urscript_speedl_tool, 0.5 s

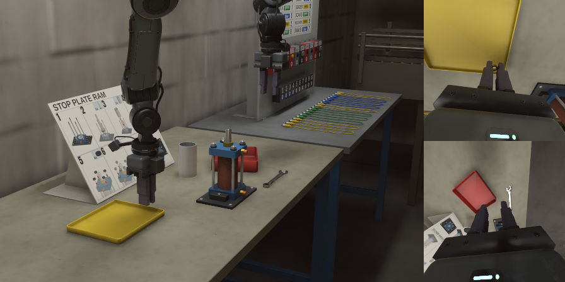R 187 309 1748, 0 100 0, 89 0 -46, 30. L -160 514 1318, 0 100 0, 52 0 85, 12. Base. Camera 564, 0 26 96, 100 -1 0

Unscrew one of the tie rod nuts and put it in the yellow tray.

speedl(in_tool([0.000, 0.000, 0.000, 0.00, 0.00, 0.00]), a=5) # right
rq_move(174) # right
speedl(in_tool([0.003, -0.011, 0.058, 0.01, 0.01, 0.13]), a=5) # left
rq_move(181) # left
set_base([0.000, 0.000, 0.000])
